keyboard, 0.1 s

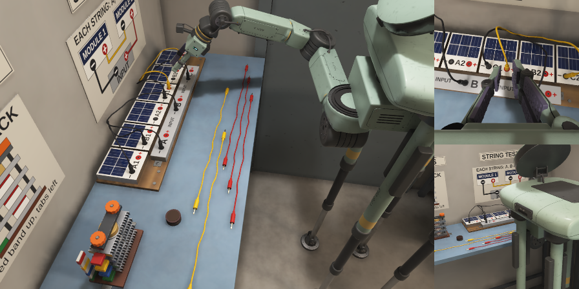R -148 665 998, -63 77 3, 5 0 100, 20. Camera 806, 0 74 68, 100 1 0

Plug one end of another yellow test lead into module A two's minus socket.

> d17 r9 q6 l3
